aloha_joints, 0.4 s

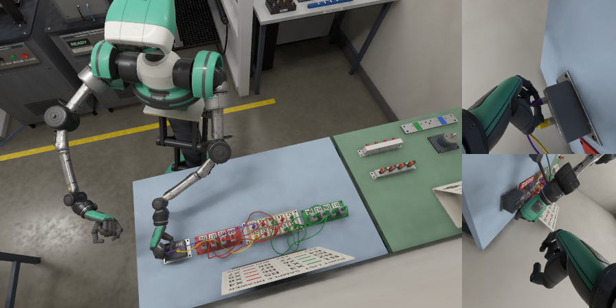R joints 72 35 -95 63 13 34 -22, 661 -65 1047, 90 41 -16, -41 91 1, 15, tips 17 26 107, 17 68 108, 6 43 74, -10 40 66, -21 39 59. L joints 49 17 -72 64 -21 -57 20, 650 148 918, 51 73 -46, -81 58 1, 1, tips 14 -36 104, 19 -58 108, 6 -45 62, -10 -43 55, -22 -42 51. Torso joints 381. Base. Camera 705 451 2021, -46 -12 -88, -20 98 -3
[0.852, 0.298, -1.260, 1.117, -0.364, -0.993, 0.351, 0.01, 0.014, -0.036, 0.104, 0.019, -0.058, 0.108, 0.006, -0.045, 0.062, -0.010, -0.043, 0.055, -0.022, -0.042, 0.051, 1.251, 0.608, -1.665, 1.093, 0.231, 0.594, -0.390, 0.15, 0.017, 0.026, 0.107, 0.017, 0.068, 0.108, 0.006, 0.043, 0.074, -0.010, 0.040, 0.066, -0.021, 0.039, 0.059, 0.381, 0.000, 0.000, 0.000]

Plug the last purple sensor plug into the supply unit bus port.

[0.859, 0.289, -1.295, 1.091, -0.352, -0.993, 0.372, 0.00, 0.019, -0.054, 0.094, 0.023, -0.037, 0.094, 0.006, -0.044, 0.063, -0.010, -0.043, 0.056, -0.022, -0.042, 0.051, 1.250, 0.600, -1.666, 1.080, 0.230, 0.599, -0.388, 0.15, 0.017, 0.026, 0.107, 0.017, 0.068, 0.108, 0.006, 0.043, 0.074, -0.010, 0.040, 0.066, -0.021, 0.039, 0.059, 0.382, 0.000, 0.000, 0.000]
